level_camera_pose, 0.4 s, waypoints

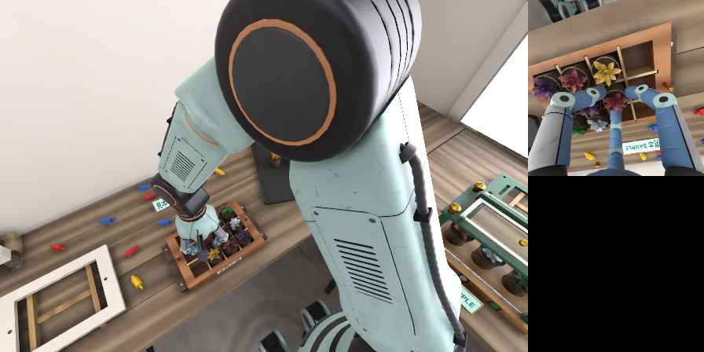R -150 603 271, 0 100 0, -98 0 19, 32, tips 0 -25 146, 20 12 146, -21 12 146. Base. Camera 657, 0 78 63, 100 0 0
R462651318500600500402500519032t500500500i500500500m500500500 B500500500

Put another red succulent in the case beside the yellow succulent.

R463652318500600500402500519017t500506498i493495497m508495497
